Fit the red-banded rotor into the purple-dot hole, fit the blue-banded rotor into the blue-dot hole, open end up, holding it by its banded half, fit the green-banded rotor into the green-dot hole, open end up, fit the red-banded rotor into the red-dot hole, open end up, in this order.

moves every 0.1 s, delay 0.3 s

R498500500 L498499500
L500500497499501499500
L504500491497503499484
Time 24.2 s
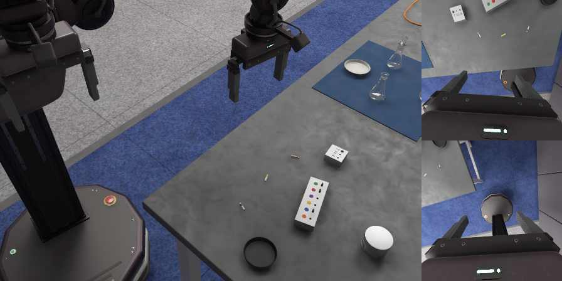C546 R442608368500600500419500441110e366543357 L525636417500600500419500441110e481553478

L507502483495505498500
L510503476493506497468
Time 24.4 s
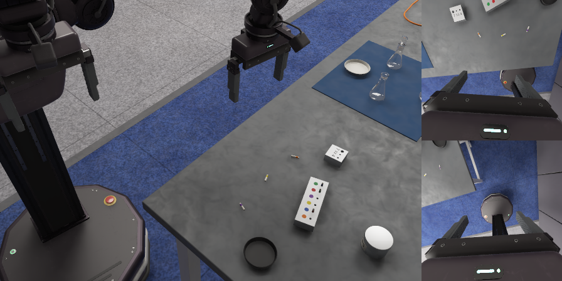C546 R442608368500600500419500441110e366543357 L525636417500600500419500441110e481553478

L516505466489509496500
L522508454486513495460
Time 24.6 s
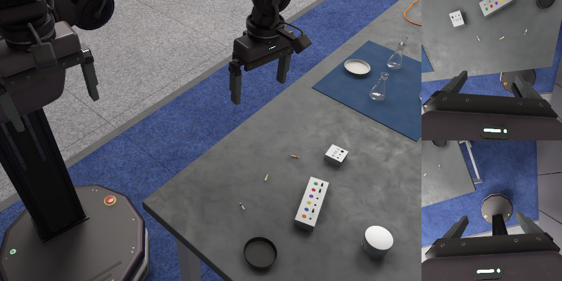C546 R442608368500600500419500441110e366543357 L527637414501600497417499444110e481554478

R499499501 L525511447484515494468
L526513445483516494466
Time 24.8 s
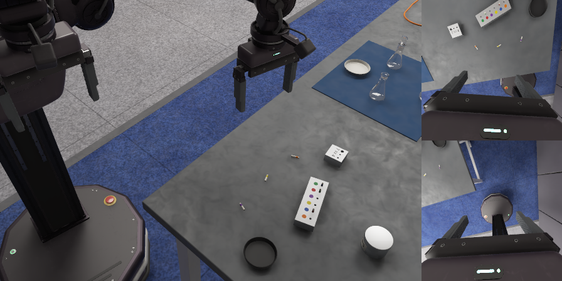C546 R442609368500600500419500441110e366543357 L530638408503600491414498449102e483555477

L525516446482516494500
L524520448482515494479
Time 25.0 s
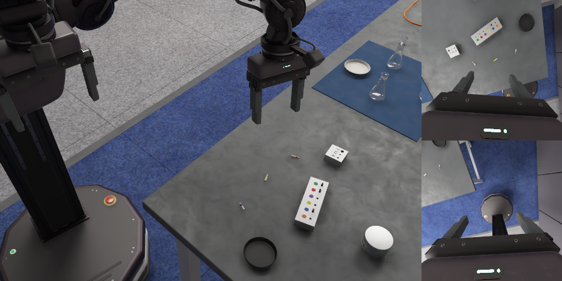C546 R442608368500600500419500441110e366543357 L535640397505598479409496459073e487558475

L519522457484513494500
L514521468487510495482
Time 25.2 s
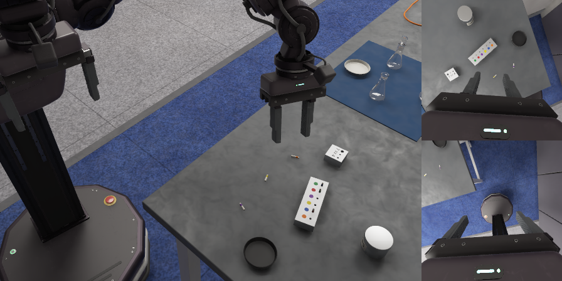C546 R442608368500600500419500441110e367543357 L542644385506594467404496471046e491562471

L508516480491507496500
L504510489494505497500
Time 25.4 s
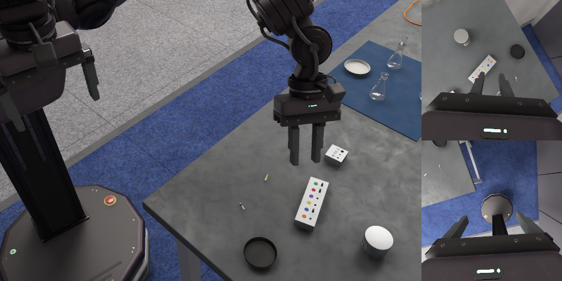C546 R442608369500600500419500441110e367543357 L547649374505589454402497482030e496567467

L501505495496503498500
L499503498
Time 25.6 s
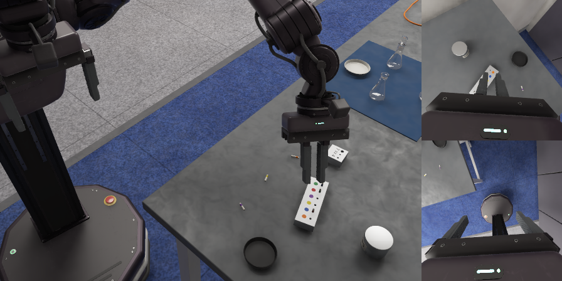C546 R442608368500600500419500441110e366543357 L550654368505585447401498489014e499572464

L499501499499500500500
L499500500
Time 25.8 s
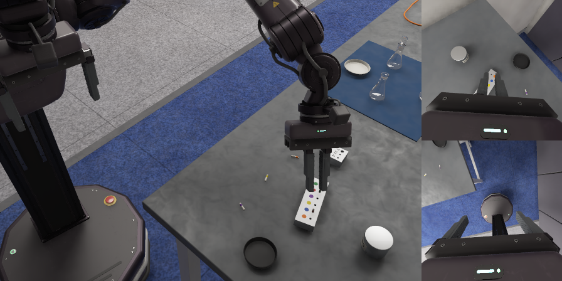C546 R442608369500600500419500441110e366543357 L551656366504583444400500492014e500574463

hold
hold
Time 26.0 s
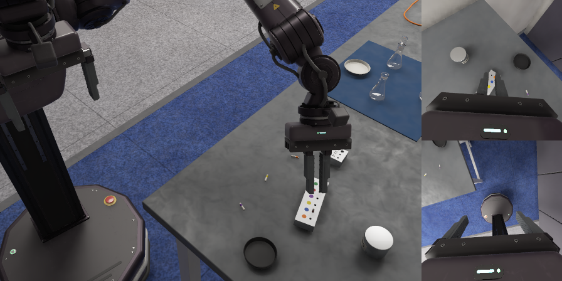C546 R442608369500600500419500441110e366543357 L551656365504582443400500493014e500575463

hold
hold
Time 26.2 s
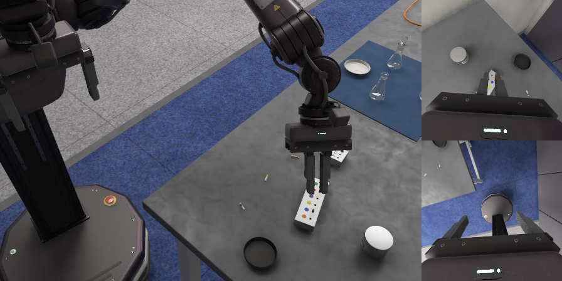C546 R442608369500600500419500441110e366543357 L551657365504582443400500493014e501575463

L497498501
hold
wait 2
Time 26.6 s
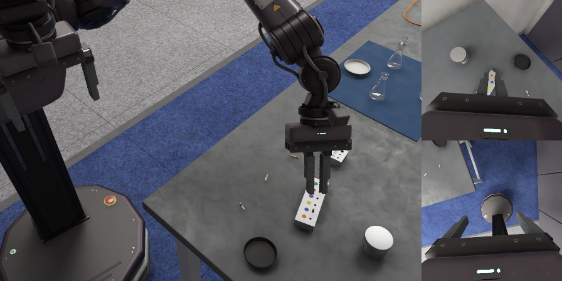C546 R442608369500600500419500441110e366543357 L551656365504582443400500493014e501575463

L499502500500501500500
L500505500
L501509499
